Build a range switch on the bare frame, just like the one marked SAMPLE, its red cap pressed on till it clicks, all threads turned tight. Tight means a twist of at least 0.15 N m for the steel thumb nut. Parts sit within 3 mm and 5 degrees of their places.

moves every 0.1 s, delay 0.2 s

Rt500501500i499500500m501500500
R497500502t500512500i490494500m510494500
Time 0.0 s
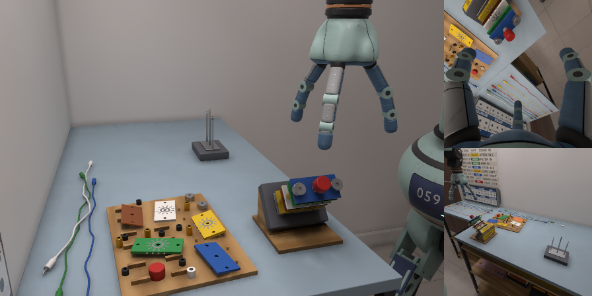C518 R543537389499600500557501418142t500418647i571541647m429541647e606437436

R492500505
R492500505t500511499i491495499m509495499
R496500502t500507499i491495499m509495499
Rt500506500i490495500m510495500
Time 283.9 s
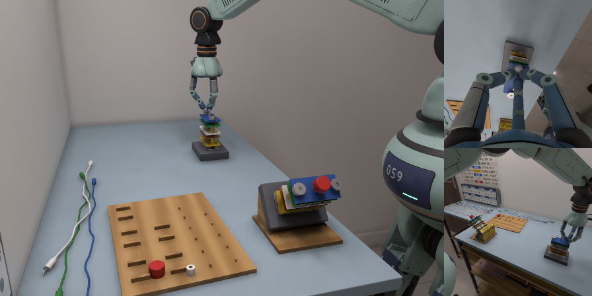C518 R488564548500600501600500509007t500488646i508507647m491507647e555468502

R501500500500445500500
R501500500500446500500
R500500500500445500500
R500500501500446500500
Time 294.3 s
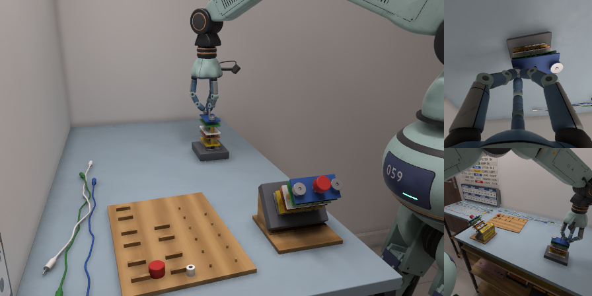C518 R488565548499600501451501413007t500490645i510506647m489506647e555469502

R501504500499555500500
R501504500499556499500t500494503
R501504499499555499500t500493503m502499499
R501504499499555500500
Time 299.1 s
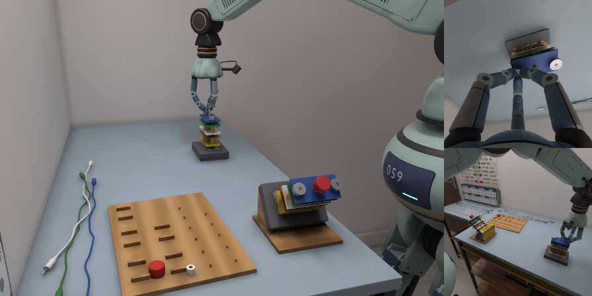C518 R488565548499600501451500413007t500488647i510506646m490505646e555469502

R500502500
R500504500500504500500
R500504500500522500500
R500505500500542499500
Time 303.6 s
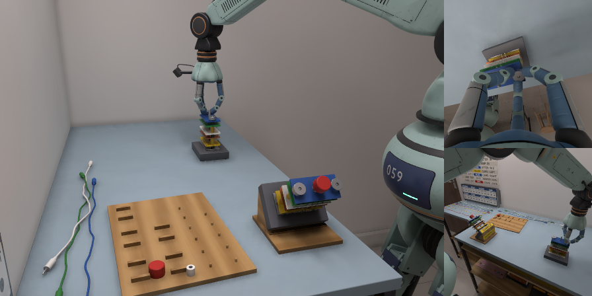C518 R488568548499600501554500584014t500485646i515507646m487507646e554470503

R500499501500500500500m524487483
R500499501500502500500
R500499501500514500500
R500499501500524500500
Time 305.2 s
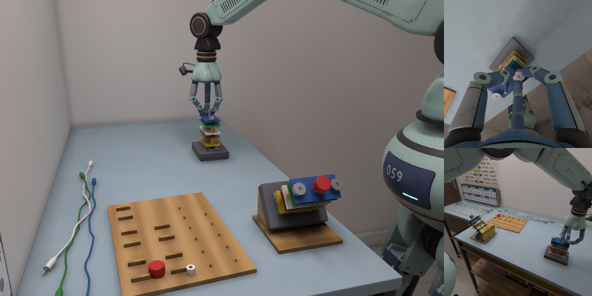C518 R488568548499600501589500545014t500485646i515507646m488507646e554471503

hold
hold
Rt500514492i478490487m518489488
Rt500505498i492497497m507496497
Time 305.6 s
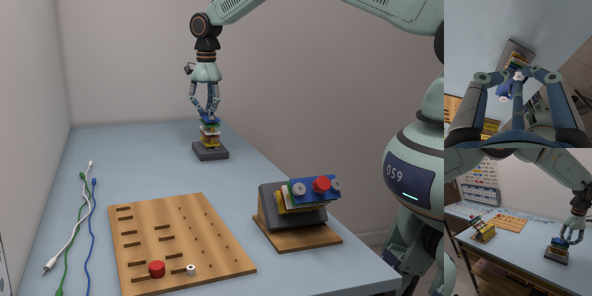C518 R488568548499600501597500525014t500485646i515507646m488507646e554471503

Rt500499500i501500500m499501500
Rt500497500i503502500m497502500
Rt500496500i504502500m496502500
hold
Ri502501500m498501500
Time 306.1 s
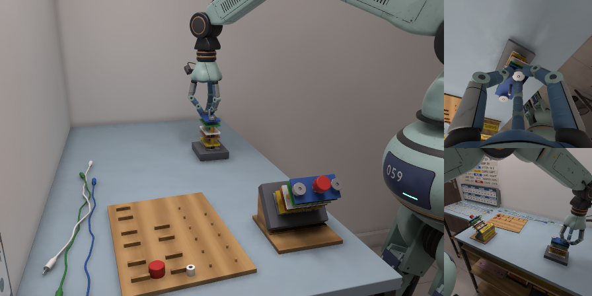C518 R488568548499600501597500525019t500483646i517508647m486509647e554471503

Rt500498500i500501500m498501500
R500500500500499500500i500501500
R500500500500492500500
R500500500500484500500t500499500i500501500
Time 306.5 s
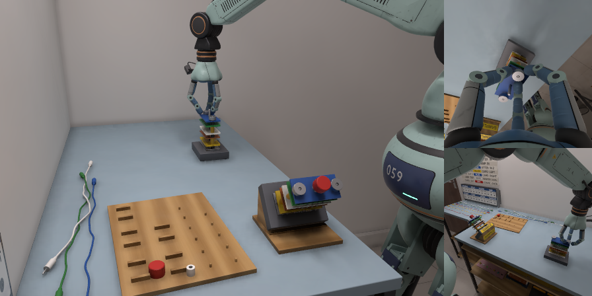C518 R488568548499600501597500525026t500479646i519510647m482510647e554471503

R500500500500475500500
R500501500500467500500m499500500
R500501500500462500500
R500500500500459500500
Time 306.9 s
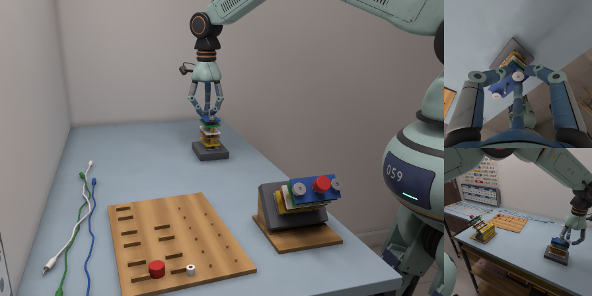C518 R488568548499600501582500558027t500478646i519511647m482511647e554471503

R500499500501461500500
R500500500501466500500
R500500500500475500500
R500500500500483500500
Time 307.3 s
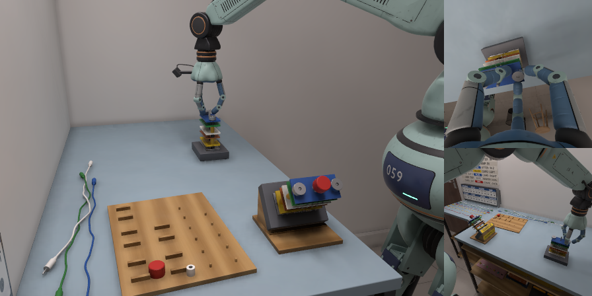C518 R488568548499600501536499593028t500478646i519511647m481511647e554471503

R500500500500490500500
hold
hold
Rt500504500i495498500m505498500
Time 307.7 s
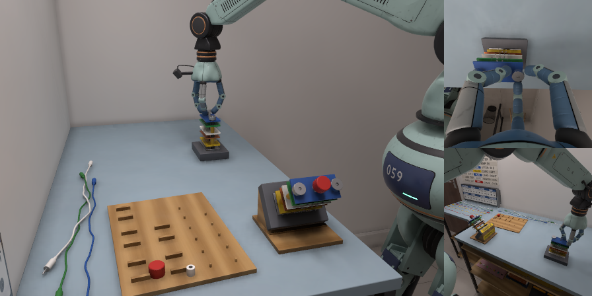C518 R488568548499600501520499598028t500478646i519511647m481511647e554471503

hold
Rt500504500i495498500m505498500
Rt500504500i495497500m505497500
Rt500504500i499499499m501499499
Rt500501500i498499499m502499499
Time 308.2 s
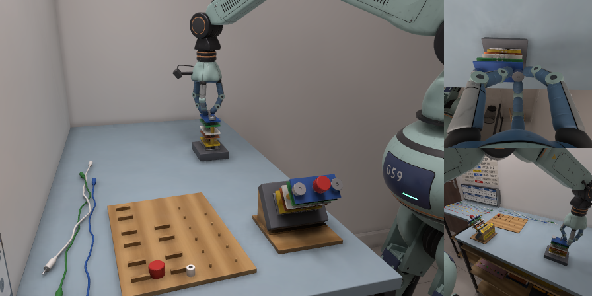C518 R488568548499600501520499598020t500482646i515509647m485509647e554471503

Rt500507496i488493493m512493493
Rt500515492i479487487m522487487
Rt500520488i473484480m528484480
Ri474484482m526484482
R500499499500502500500i475485482
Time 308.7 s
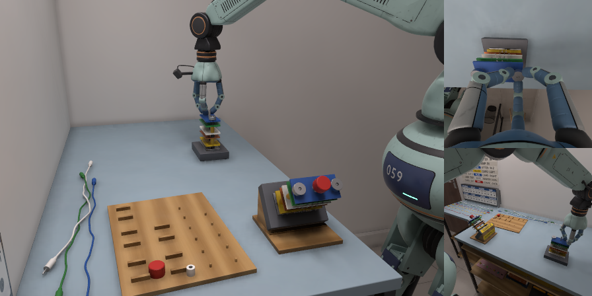C518 R488568549499600501520499598015t500484646i513508646m487508646e554471503

R500499499500511500500
R500499499500520500500
R500499499500524500500
R500499500500523500500i474486482m523482482
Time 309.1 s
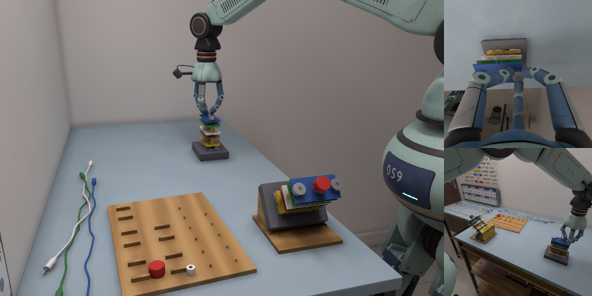C518 R488568548500600501532499595014t500485646i513508646m488509646e554471503

R500499500500515500500
hold
Ri473487482m522481483
hold
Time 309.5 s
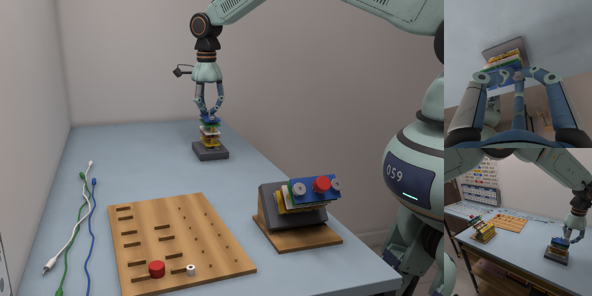C518 R488568548500600501556499583014t500485646i514507646m489510646e554471503

hold
hold
Rm521480483
R499498499
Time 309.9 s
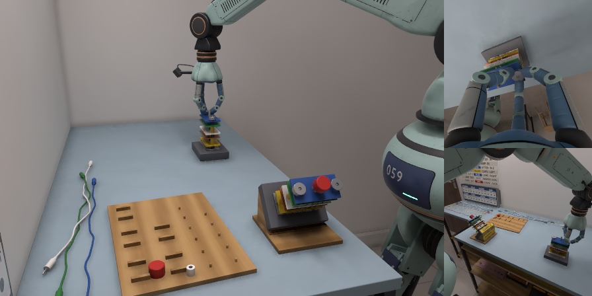C518 R488568548500600501555499583014t500485646i514507646m489509646e554471503

hold
hold
R500499499500509500500
R500499499500516500500
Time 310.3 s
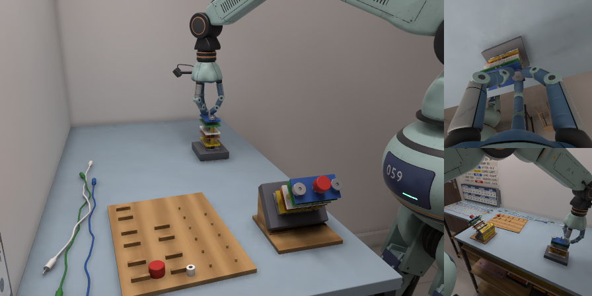C518 R488568549500600501555499583014t500485646i513507646m488509646e554471503

R500498499500512500500
hold
Ri473488482m521479482
hold
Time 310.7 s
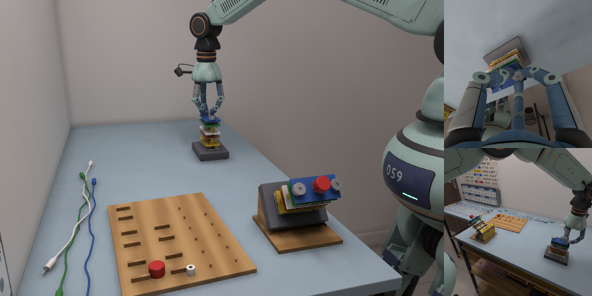C518 R488568548500600501568499574014t500485646i514507646m488509646e554471503

R499499499500502501500
R499499499500509501500
R500498499499515500500
R500498499499512500500
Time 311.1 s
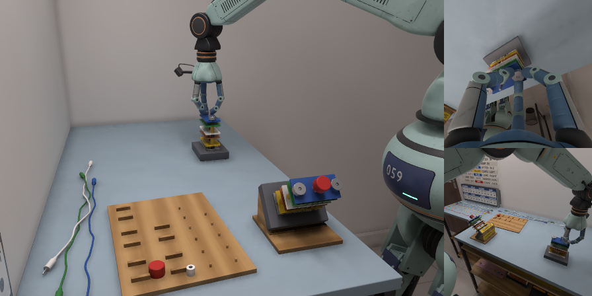C518 R488568548499600501572500570014t500485646i513508646m488508646e554470503

R499499499500505500500
hold
hold
hold
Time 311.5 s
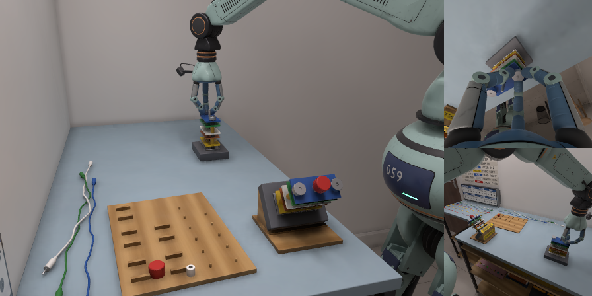C518 R488568548500600501578500562014t500485646i513508646m488508646e554471503

R500498499500510500500
R500498499500517500500
R499499499500512500500
hold
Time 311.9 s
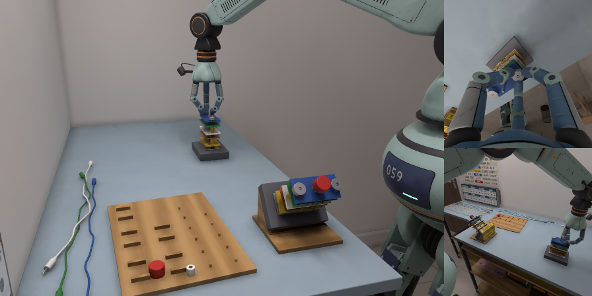C518 R488568548500600501586500552015t500485646i514507646m488508646e554471503

hold
R500498500500501501500t501519489m523489484
R500498500500502501500i473486482m524491485
R500499500500510500500
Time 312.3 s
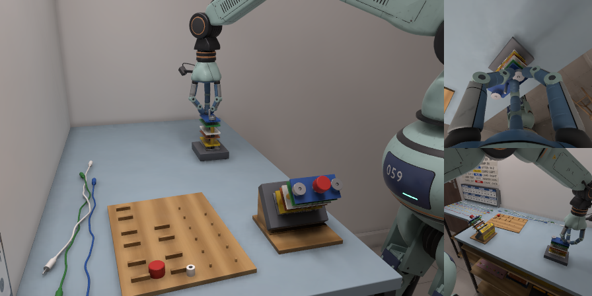C518 R488568548500600501587500549014t500486645i514508646m485501645e554471503

R500499500500519500500m525492485
R500498500500516500500
hold
hold
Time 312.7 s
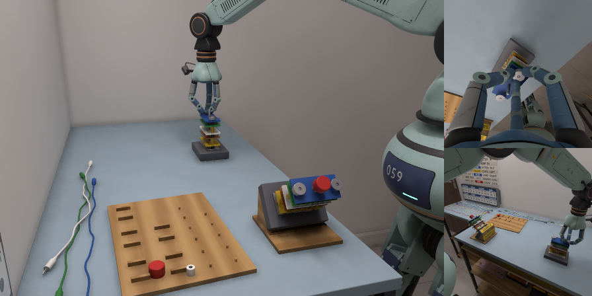C518 R488568548499600501595500532014t500486645i515507647m486503645e554470503

R500499501500505500500t501518490i471487481m525492485
R500499501500509500500
R501499501500507500500
R501499501
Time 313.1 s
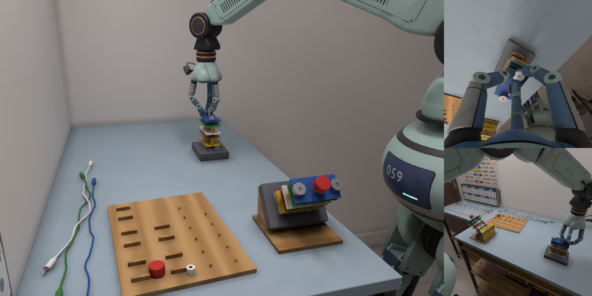C518 R488568548500600501597500524014t500486645i516507647m487504646e554471502

Rt501518490m525493485
hold
Rt501514492i477490486m519493489
Rt500505498i492496496m507498497
Rt500499500i501500500m499500500
Rt500497500i502502500m497502500
Rt500496500i503502500m496502500
hold
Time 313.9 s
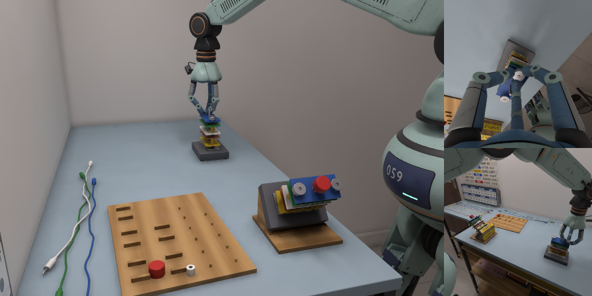C518 R488568548500600501598500521016t500484646i516507647m486504646e554471502

R500500500
Ri502501500m498503500
R500500500499499500500t500499500i501501499m499504500
R500500500500492500500t500498500i500501499
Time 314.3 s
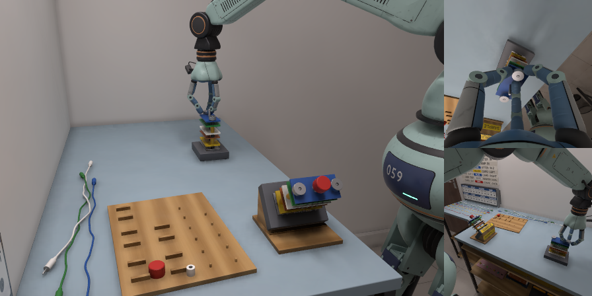C518 R488567548500600501598500521024t500481646i519509647m482506646e554470503

R500500500500483500500t500498501m499503501
R500500499500474500500
R500500500500466500500
R500500500500460500500m500501500
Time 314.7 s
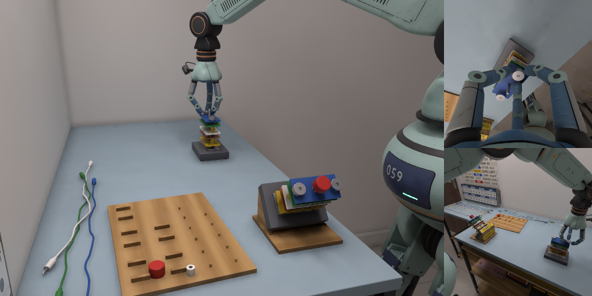C518 R488567548500600501592500538027t500479646i519510646m481510646e554471503

R500500500500458500500
R500500500500461500500
R500500500500466500500
R500500500500473500500
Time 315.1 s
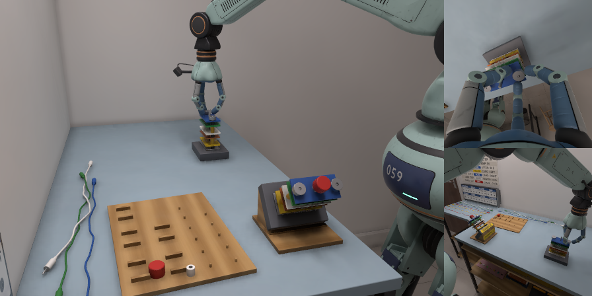C518 R488567548500600501549499587028t500478647i519510646m481511647e554470503

R500500500500481500500
R500500500500490500500
hold
hold
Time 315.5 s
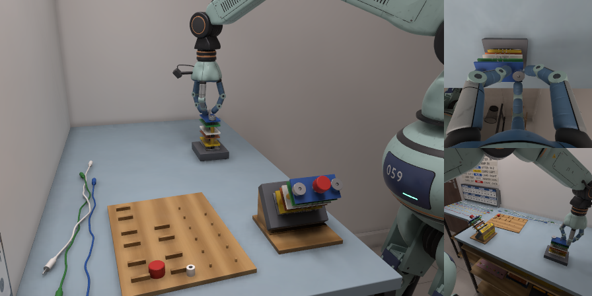C518 R488567548500600501521499598028t500478647i519510646m481511647e554470503

hold
hold
hold
R500501500
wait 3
